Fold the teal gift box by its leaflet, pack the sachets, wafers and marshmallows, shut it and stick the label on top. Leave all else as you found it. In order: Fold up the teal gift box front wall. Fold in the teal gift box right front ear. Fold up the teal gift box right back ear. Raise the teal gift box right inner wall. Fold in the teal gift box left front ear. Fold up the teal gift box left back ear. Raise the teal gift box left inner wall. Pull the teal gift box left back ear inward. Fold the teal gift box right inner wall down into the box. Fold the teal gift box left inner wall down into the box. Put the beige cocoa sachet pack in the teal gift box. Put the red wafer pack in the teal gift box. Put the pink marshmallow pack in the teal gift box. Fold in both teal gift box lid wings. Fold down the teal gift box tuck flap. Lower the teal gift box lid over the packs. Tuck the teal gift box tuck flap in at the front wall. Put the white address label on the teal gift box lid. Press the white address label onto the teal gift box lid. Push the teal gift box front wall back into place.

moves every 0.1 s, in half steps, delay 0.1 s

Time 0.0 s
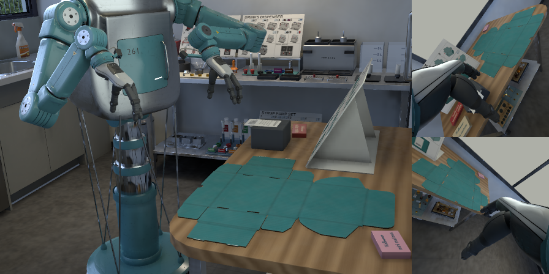C518 R441584568500600500571500429096t515488623i521606624m504606625e373586593 L510593634500600500429500570096t515512623i521394624m504394625e542553705

hold
R500506500 L500506500e492526504
R501522498e491514490 L500522500e479572505
R503542499502500501500e483522481 L500540500e470608507
R503556497503500503500e488534485 L501548498e465618505
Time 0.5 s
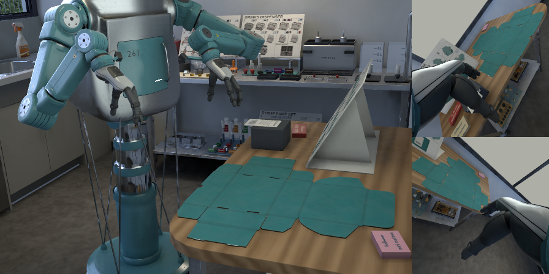C518 R441588568500600500571500429096t515488623i521606624m504606625e372588593 L510596634500600500429500571096t515512623i521394624m504394625e540560706

R504558495503500503500e496542494 L501548498500500500500e461612503
R503552497e501544496 L500540500e460604499
R501536498502500501500e506536494 L499526502e460590493
Le462560493
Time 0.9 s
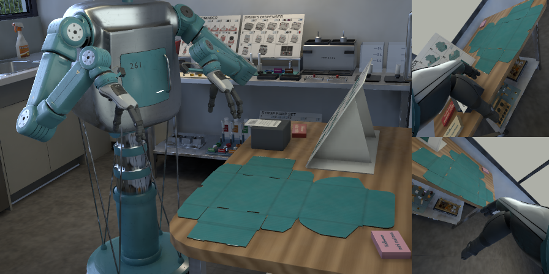C518 R442599567498600502571503430096t515488623i521606624m504606625e371596591 L510606634499600500429499571096t515512623i521394624m504394625e532584707

hold
hold
hold
hold
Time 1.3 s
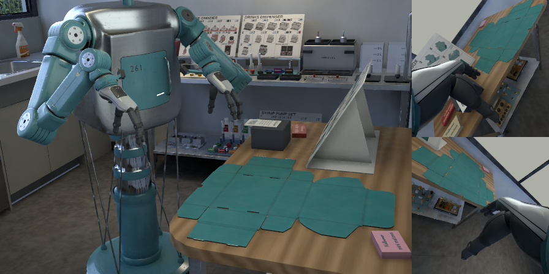C518 R442600567498600503571503430096t515488623i521606624m504606625e371598590 L510606634500600500429500571096t515512623i521394624m504394625e527592706

B501499501
B503494504
L500500500 B506486509
B511477515
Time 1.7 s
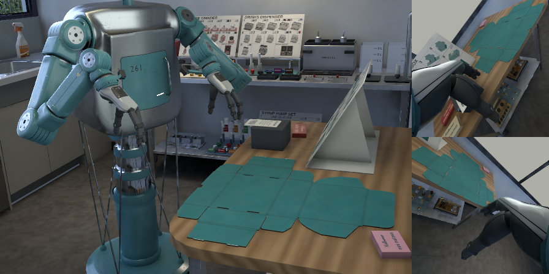C518 R442600566498600502572503430096t515488623i521606624m504606625e371598589 L510606633500600500429500570096t515512623i521394624m504394625e527592706

B515468520
B519461525
B522455530
B525450533
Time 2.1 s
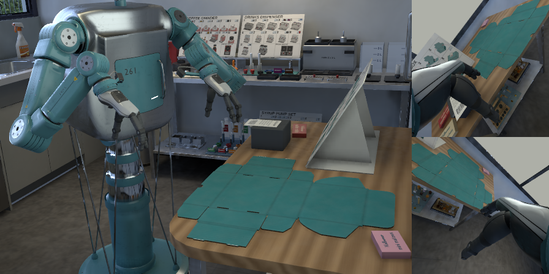C518 R445600551498600502576503435096t515488623i521606624m504606625e372598572 L508606623500600500424500565096t515512623i521394624m504394625e520592698

B527445536
B529442538
B530441539
B530441539
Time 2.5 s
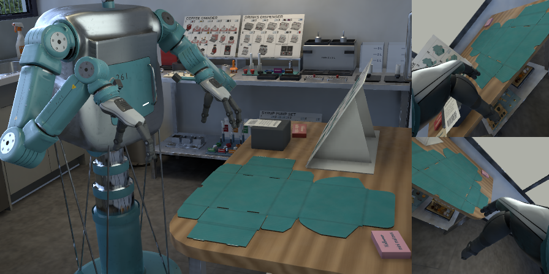C518 R451600528497600502583503444096t515488623i521606624m504606625e377598541 L506606607500600500417500556096t515512623i521394624m504394625e510592683

R502500501 B529442539
B528444538
B526447535
B524451532
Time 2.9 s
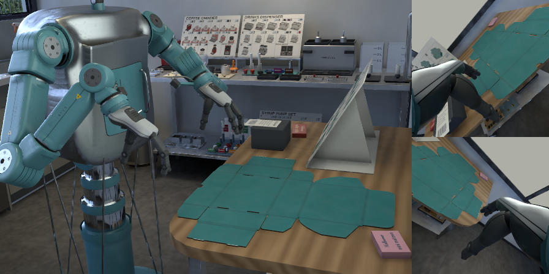C518 R462600505497600502589503455096t515488623i521606624m504606625e386598509 L506606590500600500411500546096t515512623i521394624m504394625e501592666

B521457529
B518464524
B514471519
B510479514
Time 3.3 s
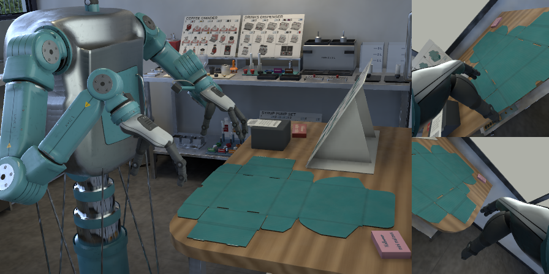C518 R470600490497600502593503462096t515488623i521606624m504606625e396598486 L508606578500600500407500538096t515512623i521394624m504394625e496592653

B505488508
hold
hold
hold
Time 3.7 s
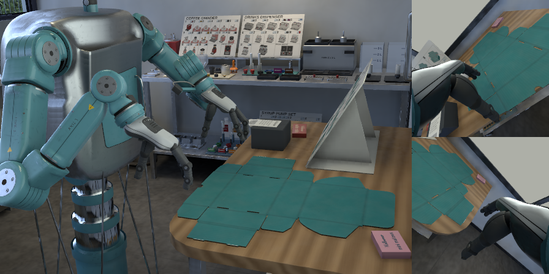C518 R472600487497600502593503464096t515488623i521606624m504606625e399598479 L508606575500600500407500536096t515512623i521394624m504394625e494592648

hold
hold
hold
hold
Lm500503500
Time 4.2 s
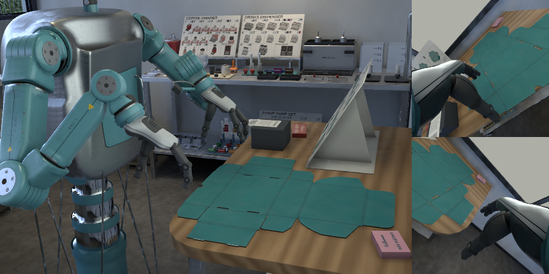C518 R472600487497600502593503464096t515488623i521606624m504606625e399598479 L508606575500600500407500536096t515512623i521394624m504394625e494592649

Li498500500m500520498
Li496500500m500547483
Li495500500m502556459
Lm502540454
Li498500500m502516467
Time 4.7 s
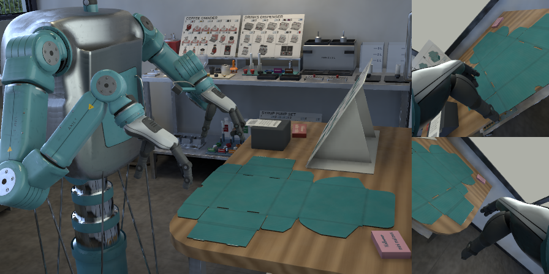C518 R472600487497600502593503464096t515488623i521606624m504606625e399598479 L508606575500600500407500536080t515512623i518394624m504440608e494592648

hold
Lm500501495
hold
Rm500497500
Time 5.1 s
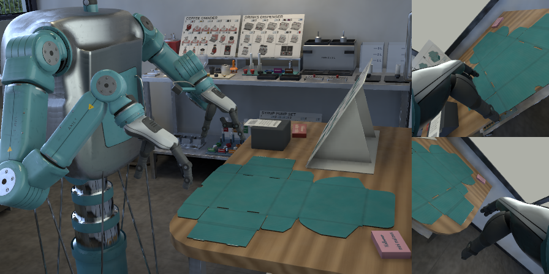C518 R472600487497600502593503464096t515488623i521606624m504606625e399598479 L508606575500600500407500536072t515512623i516395624m506457574e494592648

Ri498500500m500480498
Ri496500500m500453483
Ri495500500m502444459
Rm502460454
Ri498500500m502484467
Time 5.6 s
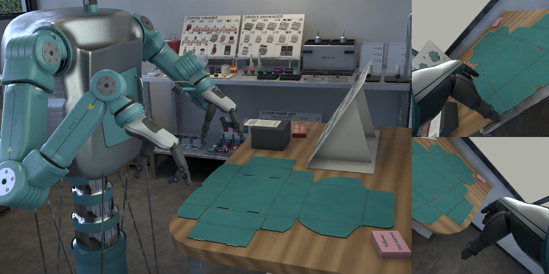C518 R472600487497600502593503464080t515488623i518606624m504560608e399598479 L508606575500600500407500536072t515512623i516394624m506457574e494592648

hold
Rm500499495
Rt500501500i499499500 Lt500499500i500501500
R513508511499490496500t500506501i499493501 L518506485497506501500t500494502i500506502
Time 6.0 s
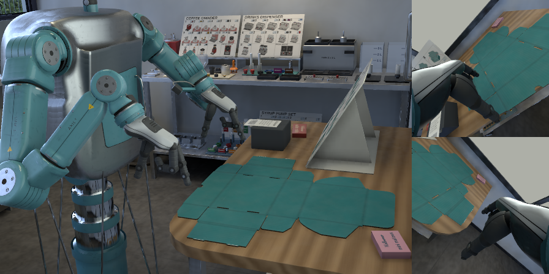C518 R472600487497600502593503464072t515488623i516605624m506544575e399598479 L508606575500600500407500536072t515512623i516394624m506457574e494592648

R529520527497476490500t500512501i500489501 L541512461492512504500t500488501i500511501
R541528540496468486500t500514500i500486498 L561518445489518507500t500486500i499515499
R545530547497466484500t500513496i500487492 L572522434485522507500t500488498i500512496
R545528564497470484500t500510492i500494495 L575524431484522509500t500491493i500508493
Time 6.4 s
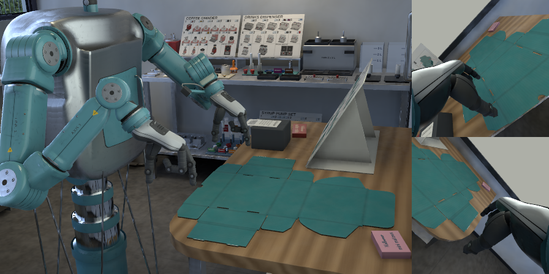C518 R478604492503600500598497478054t515499624i515593625m506543574e397600481 L516608568496600496410499544054t515501625i515407625m506457574e496591647

R545524583498476482500t500505493i500496494 L575522431484522509500t500494493i500505493
R543520595498484480500t500502495 L577524431483522507500
R536516603500492481500t499500499i500499498 L577530431483522507500t500499499i499500500
R525518606501496479500t499501499i500500499 L563546441485518506500t500500498i500499499
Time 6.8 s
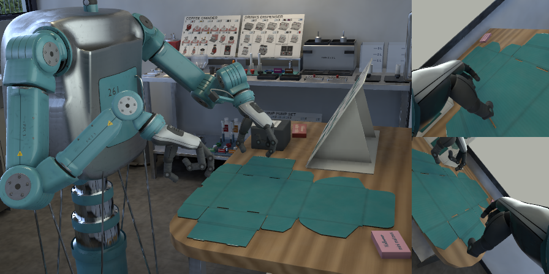C518 R488609508515599499599485496040t516509617i515584617m506543574e400604488 L532614553488598487419498558040t516491617i515416617m506457574e499588641

R515528605500496477500 L544566458489512502500t497499498i500500499
R500542597501494473500t500500499 L522568478493508502500t499500498
R488556591500492468500 L509558493t500500499
R480560578500490468500 L501542498
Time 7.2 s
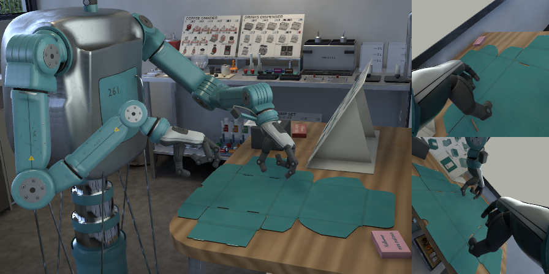C518 R493615531532595500595468500039t515510616i515584616m506543574e395610504 L541626543482597481425499566039t514490616i515416616m506457574e499588633

R478554562502490471500 L498534499
R484536539502494482500 L500528500
R492514516 L500526500
L500518500
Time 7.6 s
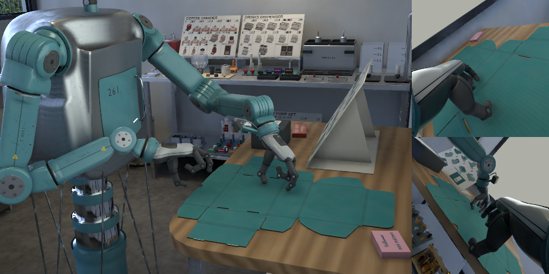C518 R489625544549587503587451505040t515509615i515584616m506543574e379609513 L542634543482597481425500567039t515491615i515416616m506457574e497590633

hold
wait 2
Lt499500501
R503500497
Li500499500
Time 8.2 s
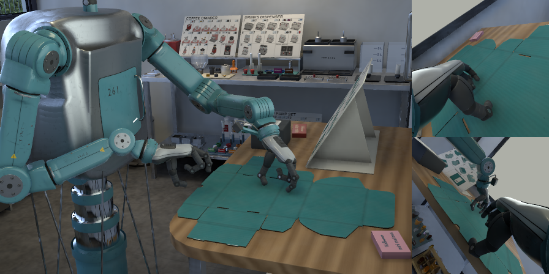C518 R489626545550587503587450505040t515509615i515584616m506543574e378609513 L542634543482596481425500567040t516491615i515416616m506457574e497590632

Lt499499501
hold
hold
R505514498 L498520499
R510526497 L498524499
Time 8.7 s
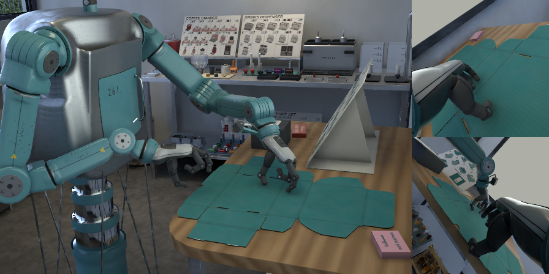C518 R489626544550587503587450505040t515509615i515584616m506543574e379609513 L542634543482596481425500567040t516491615i515416616m506457574e497590632

R510526497 L498528499
R510518497 L498530499t498499502e495506502
R513512494 Li499499501e494506504
R518504491 L497532501
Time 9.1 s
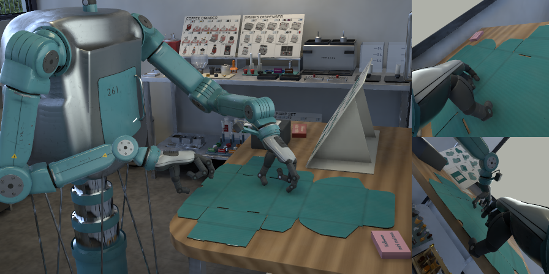C518 R491630544550587503587450505040t515509615i515584616m506543574e379609513 L542634543482596481425499567040t516492615i515416616m506457574e498590632

R518502491 Lt498498502
R517500493
R513496494t500501500 Lt498497502
R512492496
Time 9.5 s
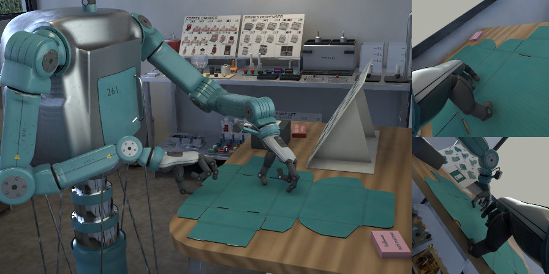C518 R493630543549587503587451505042t516507616i515584616m506543574e382609512 L542634543482596481426500567040t515492615i515416616m506457574e498590632

R512486496 Lt498497502
R511478498499498497500t498504499 Li500498501
R514472496t498505499 Li500498500
R517466493t498506498 Lt498496501
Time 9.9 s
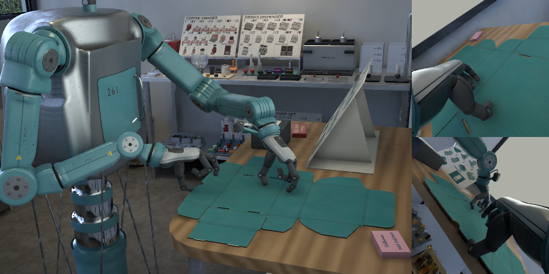C518 R494627543549587503587451505043t516506616i515584616m506543574e383610511 L542634543482596481425500567040t515492615i515416617m506457574e498590632

R524462491501500498500t498507498
R531462490 Lt498497502
R536462489t499507498 Lt497498502i501499501
R541466485
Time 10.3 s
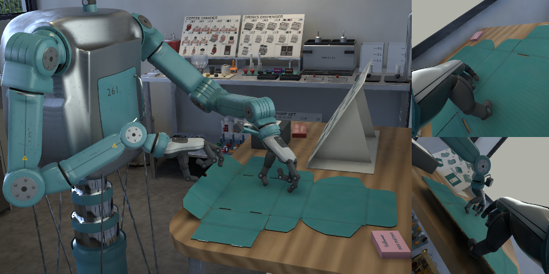C518 R498620541549587503587451505041t515508615i515584616m506543574e389610509 L542634543482596480425500566039t516490615i514414616m506457574e498590632

R551474482 Li501500501
R556482479
R558494478 Li501501500
R559504476t500501500
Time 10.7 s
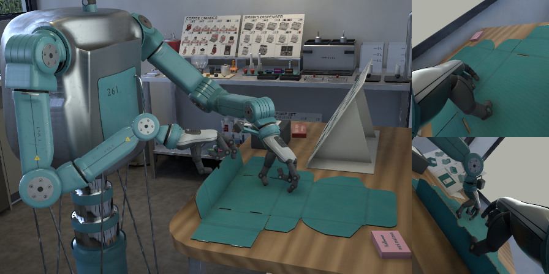C518 R507614537549587503587451505036t514512614i515584616m506543574e399611506 L542634543482596480425500566039t516490615i515415617m506457574e498590632

R559512476t500501501 Lt496499502
R557520477t500500501
R544526482t499499501
R530530487t499499501e513496492
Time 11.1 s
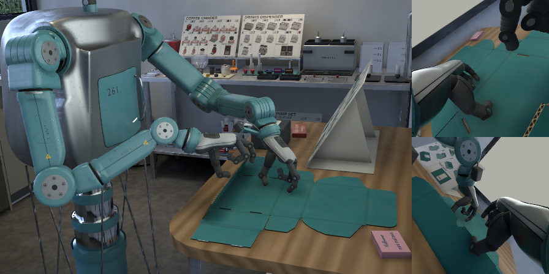C518 R518617533550587503587450505037t516512614i515584616m506543574e409610504 L542634543482596481425499566039t516490615i516415616m506457574e498590632

R520534492t499498501 L495532502i500501500
R513536494
R508530496t499495502 Li499501501
Rt499494503 Lt496500502
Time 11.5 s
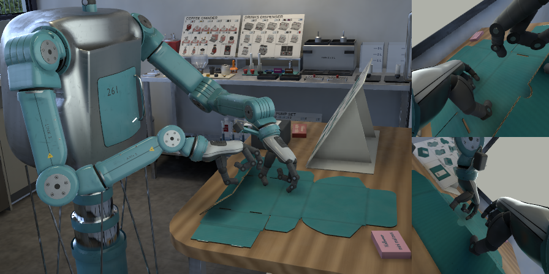C518 R521621532550586503586450505034t515515613i515584616m506543574e411609503 L542634543482596481425499567038t515489615i516416616m506457574e498590632

Rt499492503 Li499500500
Rt499491503 Lt497501502
Rt500489503
Le478522497
Rt500488503 Le464534488
